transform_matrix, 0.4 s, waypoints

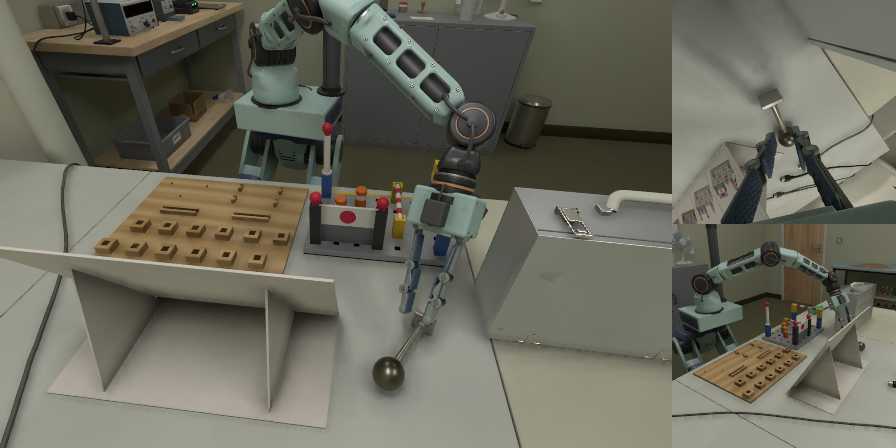R 604 471 94, 56 -8 -83, 42 89 20, 28. Base. Camera 975 420 533, -76 -18 -63, -26 97 3
matrix: -0.718 0.415 0.559 0.604 0.453 0.888 -0.078 0.471 -0.529 0.198 -0.826 0.094; gripper: 0.028
base: 0.000 0.000 0.000

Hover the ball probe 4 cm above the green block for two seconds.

matrix: -0.721 0.418 0.553 0.621 0.456 0.887 -0.076 0.465 -0.522 0.197 -0.830 0.069
